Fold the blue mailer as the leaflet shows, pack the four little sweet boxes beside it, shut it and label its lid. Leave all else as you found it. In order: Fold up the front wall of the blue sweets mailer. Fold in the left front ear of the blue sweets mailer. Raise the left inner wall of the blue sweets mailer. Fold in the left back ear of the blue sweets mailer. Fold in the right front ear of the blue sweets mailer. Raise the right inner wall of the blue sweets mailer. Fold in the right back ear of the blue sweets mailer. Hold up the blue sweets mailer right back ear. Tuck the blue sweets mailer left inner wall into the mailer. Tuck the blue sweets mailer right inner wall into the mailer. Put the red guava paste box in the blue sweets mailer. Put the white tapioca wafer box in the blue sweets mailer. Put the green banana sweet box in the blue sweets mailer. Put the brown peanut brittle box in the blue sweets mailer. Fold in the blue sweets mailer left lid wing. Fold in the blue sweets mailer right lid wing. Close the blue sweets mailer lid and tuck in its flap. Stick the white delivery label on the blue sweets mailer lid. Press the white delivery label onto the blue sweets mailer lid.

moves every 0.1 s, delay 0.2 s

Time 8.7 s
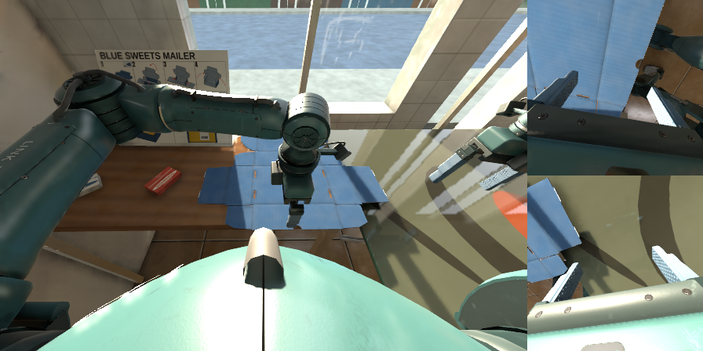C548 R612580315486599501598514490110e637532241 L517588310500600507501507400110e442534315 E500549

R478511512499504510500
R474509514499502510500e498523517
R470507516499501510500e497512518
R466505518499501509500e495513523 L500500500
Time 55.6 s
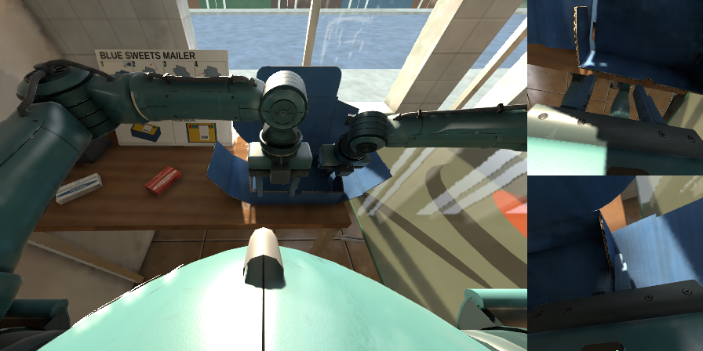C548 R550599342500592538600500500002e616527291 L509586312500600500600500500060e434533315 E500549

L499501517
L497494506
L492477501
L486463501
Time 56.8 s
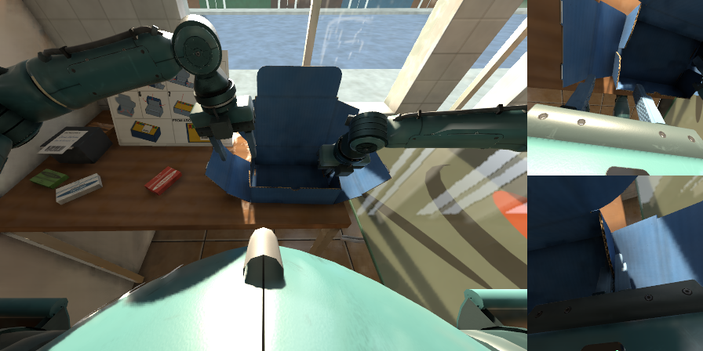C548 R550599342500592538600500500002e616527291 L484568333520598505598480499060e404531304 E500549

L458502510497500488500
L456508505496500487500
L458515502497500488500
L461521502498500489500
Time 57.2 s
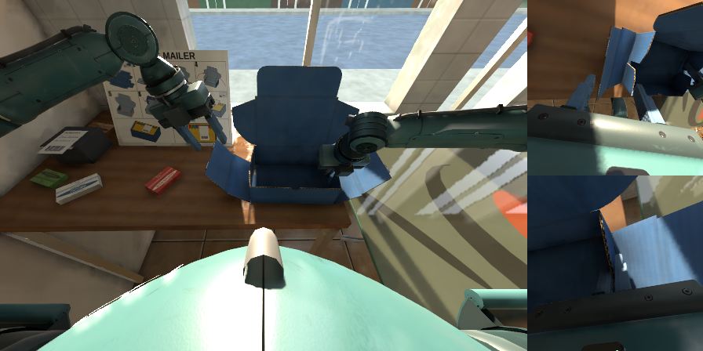C548 R550599342500592538600500500002e616527291 L466568337537593502593463499060e388537291 E500549

L463526501498500491500
L467530500499500492500e482508472
L487530500500500494500e490508483
L508528500500500496500
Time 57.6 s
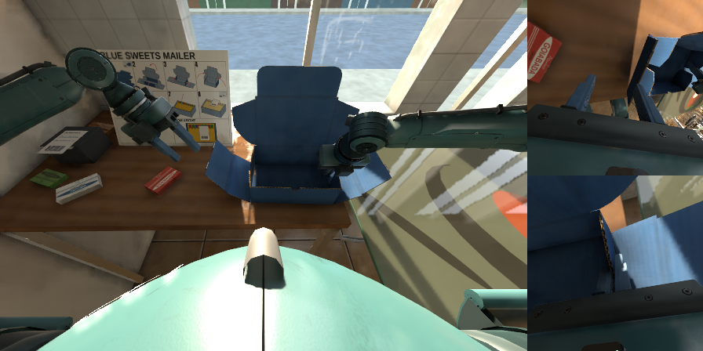C548 R550599342500592538600500500002e616527291 L450578338550586500586450500060e378543278 E500549

L520528500
L520526500500500498500
L512516500
hold
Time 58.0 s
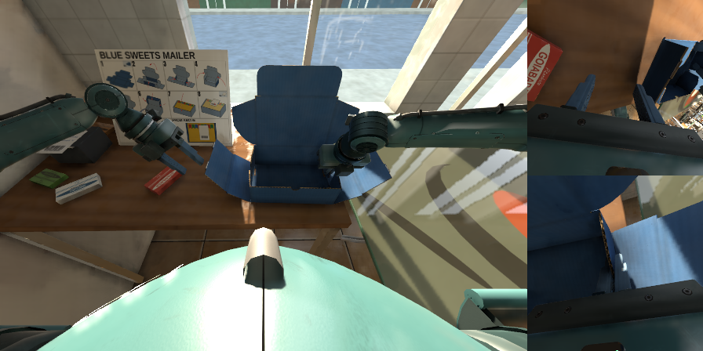C548 R550599342500592538600500500002e616527290 L455590338554584500584446500060e379547278 E500549

hold
L500500501
R500506499 L502498502
R500507499 L513486504500502501500
R500508498 L525473507500503502500
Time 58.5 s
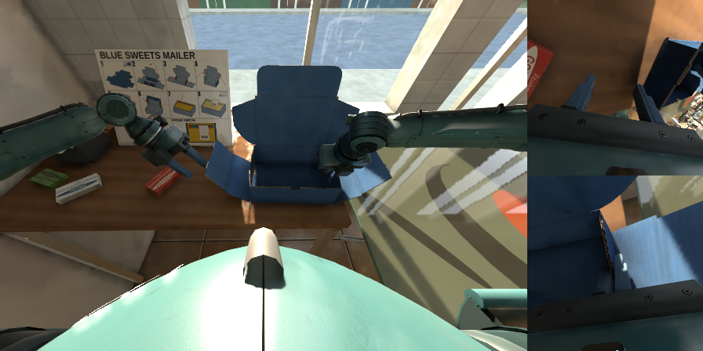C548 R550599342500592538600500500002e616527291 L456591338555584500584445500060e380548279 E500549

R500509497 L534469505500502504500
R500510497 L537472502500501505500
R500510497 L542480500502500505500e524486528
R500509497 L546488500504500505500
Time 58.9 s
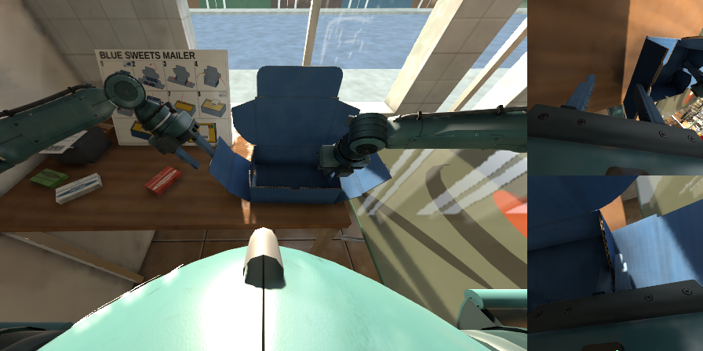C548 R550600342500592539600500499003e616528290 L467580340551586499586449497060e387544290 E500549

R500509497 L546496500508500506500
L542503500511499507500
R500508498 L535509500513499508500
R500507498 L526513501513499508500
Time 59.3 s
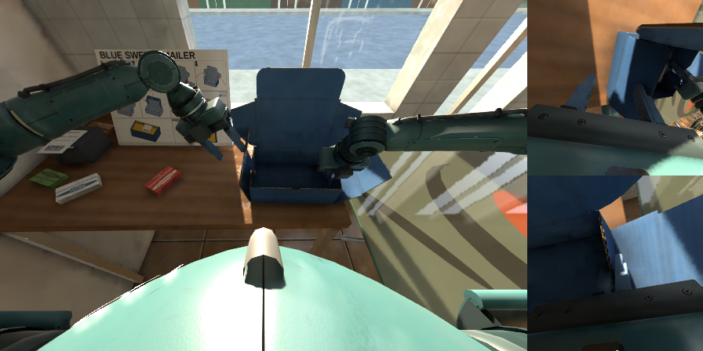C548 R550601341500592539600500499003e616528290 L486576339543590507590457494060e399540301 E500549

L517515501513499508500
L510515501512498507500
L505514500511498505500
L502513500509499504500e503498502
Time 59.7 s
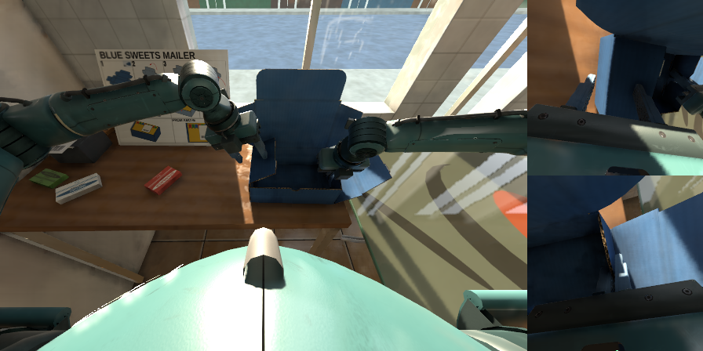C548 R550601341500592539600500499003e616528290 L496581340532591525595470489060e407539306 E500549

L500509500505500503500e501497501
Le502500501
hold
hold
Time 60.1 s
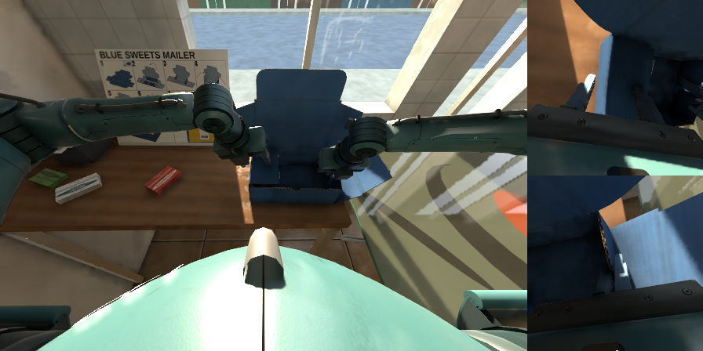C548 R550601341500592539600500499003e616528290 L497584340527589536596476487060e408538306 E500549

L500502500500500500500
hold
L501501500
L502501500499499501496
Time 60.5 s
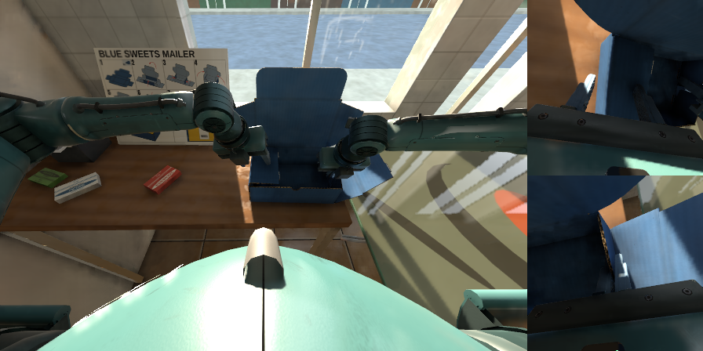C548 R550600341500592539600500499002e616528290 L497584340527589536596476488060e408538306 E500549

L503508502499498506500
L503517504500496511490
L502521506500495514500
L500521507500495513489
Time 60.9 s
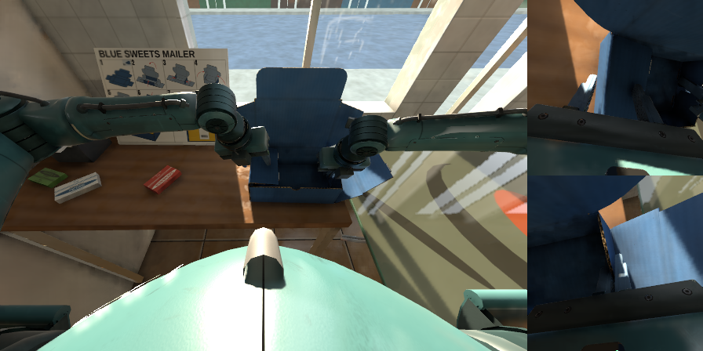C548 R550600341500592539600500499002e616528290 L498586340522591536598481490052e413537309 E500549

L498520505500496511500
L496520502501497508483
L493517500500498504500
L493514499499499500490
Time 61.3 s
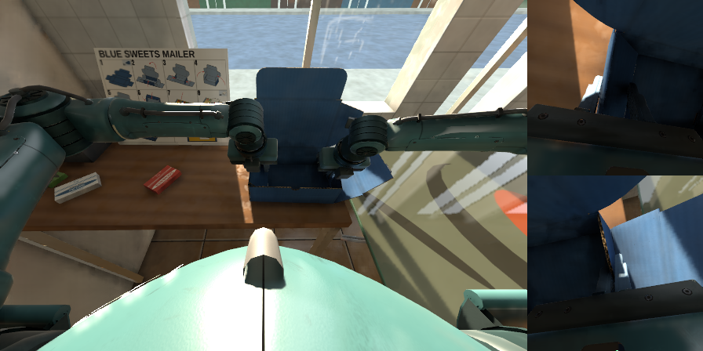C548 R550600341500592539600500499002e616528290 L498594342503593537600498497035e422538312 E500549

L494511499499500500475
L495508500
hold
hold
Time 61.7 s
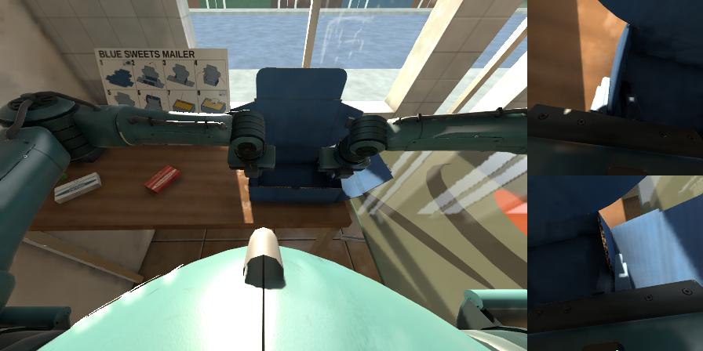C548 R550600341500592539600500499002e616528290 L495598342500593538600501498011e420540311 E500549

hold
hold
L500503500500500501510
L497500500505500505507
